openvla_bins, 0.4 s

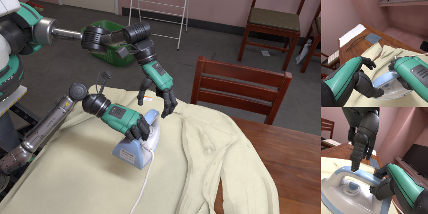R -56 85 849, 38 68 62, 83 4 -55, 5, tips 15 34 122, 23 56 125, 6 52 123, -11 43 56, -22 41 51. L -23 1 854, -22 82 53, -87 -40 27, 69, tips 15 -5 125, 24 -89 126, 6 -89 125, -10 -40 66, -21 -39 60. Camera 840, 5 -75 -65

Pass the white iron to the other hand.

128 128 128 128 128 128 0 128 128 128 128 128 128 128 128 128 128 128 128 128 128 128 123 136 130 124 128 122 166 128 126 128 128 131 128 127 132 128 128 128 128 128 128 128
